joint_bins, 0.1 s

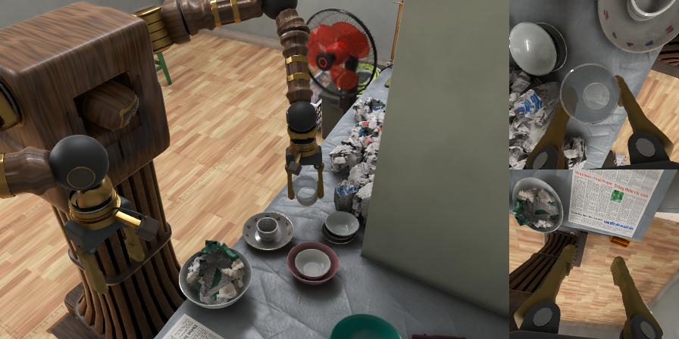R joints 116 53 70 112 104 85 -124, 428 -250 275, 0 0 -100, 0 -100 0, 60. L joints 109 44 36 103 -90 -37 -4, 473 276 64, 15 -10 -98, -85 -52 -8, 58. Torso joints 330. Camera 886 -481 829, -47 62 -63, 81 58 -4

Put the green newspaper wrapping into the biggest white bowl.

128 128 128 128 128 128 128 153 125 137 130 130 123 140 129 127 128
